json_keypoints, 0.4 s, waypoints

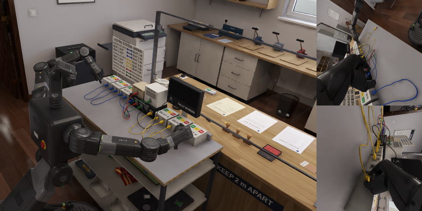R 715 -283 906, 73 6 -68, -6 100 3, 1, tips 17 36 123, 16 60 125, 7 45 63, -11 43 56, -22 42 51. L 503 400 1075, 35 0 -94, 0 100 0, 20, tips 15 -22 125, 15 -71 126, 6 -43 74, -10 -40 66, -21 -39 59. Base. Camera -450 -1204 1941, 61 62 -49, 74 -66 9
{"right": {"points": [627.6, -290.3, 987.6, 715.7, -293.4, 905.4, 714.4, -272.2, 906.0], "thumb": [17.4, 36.4, 122.7], "index": [15.5, 60.3, 125.3], "middle": [6.7, 45.1, 63.0], "ring": [-10.5, 42.7, 56.0], "little": [-22.1, 41.6, 50.7]}, "left": {"points": [461.3, 399.3, 1188.0, 502.8, 419.7, 1075.4, 503.0, 379.4, 1075.4], "thumb": [15.5, -22.0, 124.5], "index": [15.2, -71.4, 125.5], "middle": [6.1, -43.2, 73.8], "ring": [-9.6, -40.0, 65.7], "little": [-21.3, -38.6, 59.4]}, "base": [0.0, 0.0, 0.000]}

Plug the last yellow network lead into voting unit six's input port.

{"right": {"points": [627.8, -289.5, 988.1, 715.8, -292.1, 905.9, 714.6, -272.1, 906.4], "thumb": [17.4, 37.4, 122.7], "index": [15.5, 59.3, 125.3], "middle": [6.6, 45.1, 62.9], "ring": [-10.7, 42.9, 55.8], "little": [-21.7, 41.5, 50.6]}, "left": {"points": [460.0, 393.1, 1182.1, 499.3, 411.5, 1069.2, 501.6, 381.0, 1069.2], "thumb": [15.5, -30.0, 122.5], "index": [16.2, -63.3, 123.5], "middle": [6.5, -43.0, 73.6], "ring": [-9.6, -39.9, 64.7], "little": [-21.3, -39.6, 58.4]}}
